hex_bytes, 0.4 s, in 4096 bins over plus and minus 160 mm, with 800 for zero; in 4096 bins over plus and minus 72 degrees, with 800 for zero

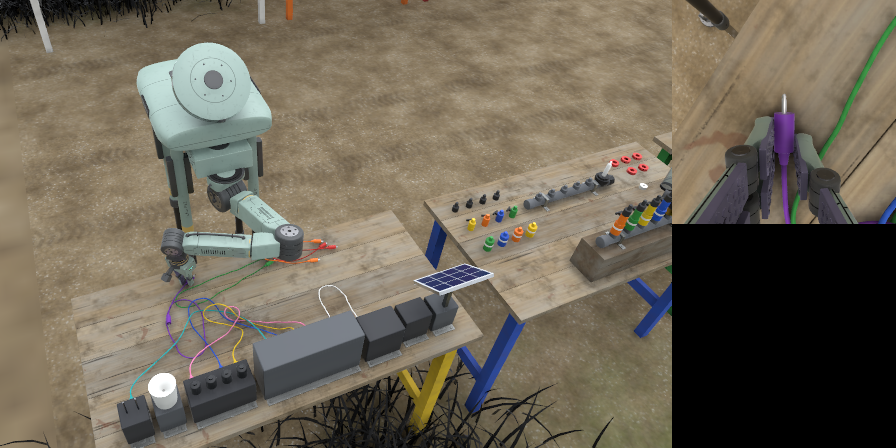R -406 1558 1245, 4 98 19, 86 6 -50, 14. Base. Camera 2399, 5 71 71, 100 -7 0

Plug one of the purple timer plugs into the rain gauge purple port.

7F478666B8267FB717FFF800800800
